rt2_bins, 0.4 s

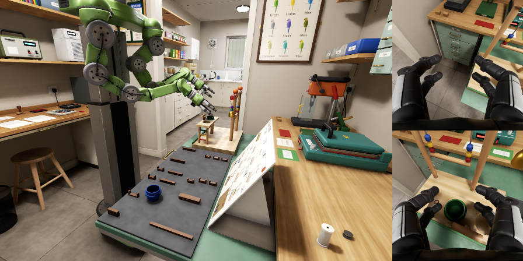R 485 236 209, 71 36 -60, 45 -89 0, 65, tips 18 -41 147, 18 40 147, -18 41 146, -18 -40 146. L 382 510 280, 74 35 -57, 42 -91 0, 60, tips 18 38 147, 18 -38 147, -18 -38 146, -18 38 147. Base. Camera 844 -843 462, -37 87 -33, 91 40 3

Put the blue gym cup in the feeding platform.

0 147 67 131 136 154 136 122 128 128 128 128 128 128 128 128 128 128 128 128 128 128 128 128 128 128 133 128 128 128 128 128 128 128 128 128 128 128 128 128 128 128
